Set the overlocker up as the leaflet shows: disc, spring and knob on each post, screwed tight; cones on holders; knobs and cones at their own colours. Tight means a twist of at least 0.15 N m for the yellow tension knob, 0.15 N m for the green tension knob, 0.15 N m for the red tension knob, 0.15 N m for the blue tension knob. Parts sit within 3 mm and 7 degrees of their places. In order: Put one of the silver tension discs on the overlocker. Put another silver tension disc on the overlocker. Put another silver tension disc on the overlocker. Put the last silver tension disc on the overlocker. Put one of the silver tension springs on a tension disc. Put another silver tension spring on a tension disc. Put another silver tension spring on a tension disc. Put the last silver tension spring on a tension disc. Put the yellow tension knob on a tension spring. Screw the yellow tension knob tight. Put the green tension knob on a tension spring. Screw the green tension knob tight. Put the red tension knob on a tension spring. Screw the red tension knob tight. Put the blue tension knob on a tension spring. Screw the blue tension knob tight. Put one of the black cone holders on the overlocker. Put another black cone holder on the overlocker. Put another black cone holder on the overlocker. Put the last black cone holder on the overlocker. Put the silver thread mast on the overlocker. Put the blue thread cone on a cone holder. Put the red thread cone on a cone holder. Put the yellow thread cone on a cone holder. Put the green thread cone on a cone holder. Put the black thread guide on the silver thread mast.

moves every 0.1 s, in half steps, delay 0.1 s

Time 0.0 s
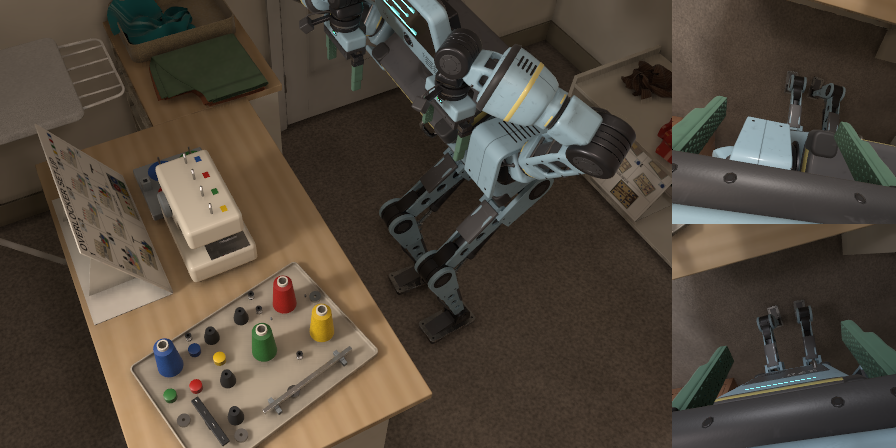C552 R503761562501600500455500590110e478742625 L553757507500600500455500589110e619727475

hold
L496508496
L487522493
L475544486500498500500
L464564476500496500500
L458576471502496500500
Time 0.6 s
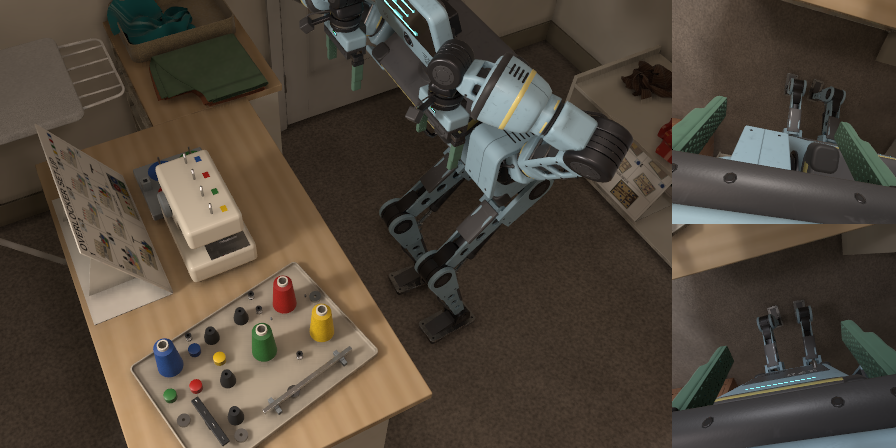C552 R503761562501600500455500590110e478742625 L550764505501600500454500589110e618728473

L456578471502496502500
L456578469500496502500
L458578469
L458580469500496500500
L460578467
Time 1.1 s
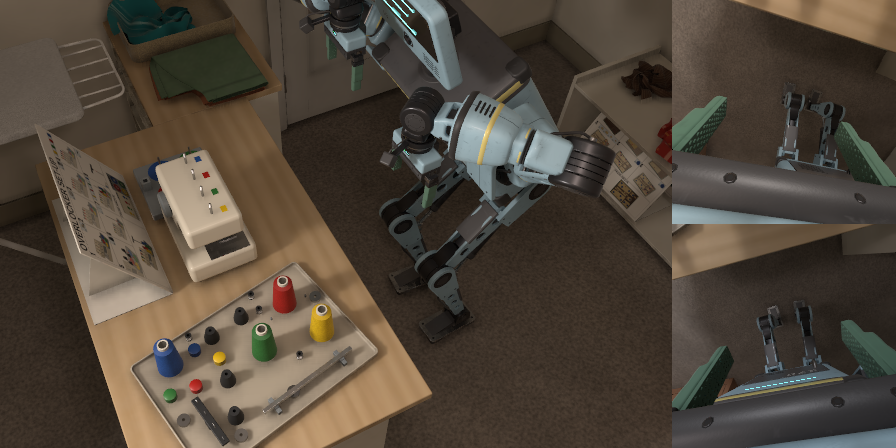C552 R503761562501600500455500590110e478742625 L537787496501600501451500587110e608734465

L466566470500496502500
L474548478
L487526489
L496510496
hold
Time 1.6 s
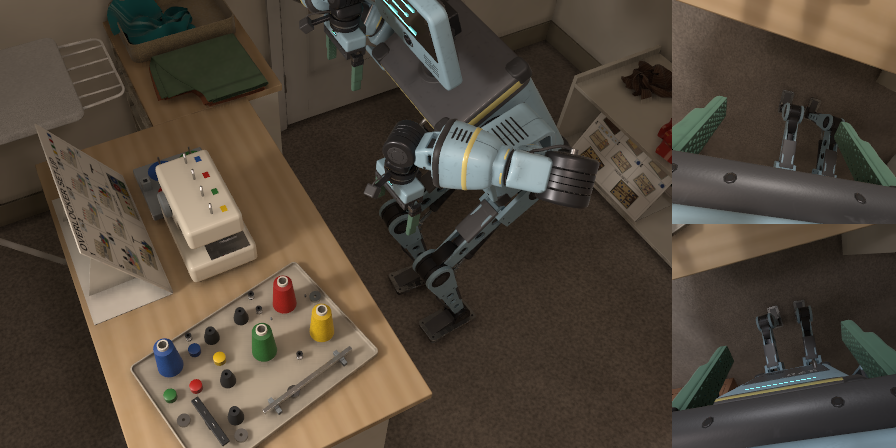C552 R503761562501600500455500590110e478742625 L531798491500600501449499586110e604737462

hold
B501500501
B505503507
B512509518
B521516530
B530522541
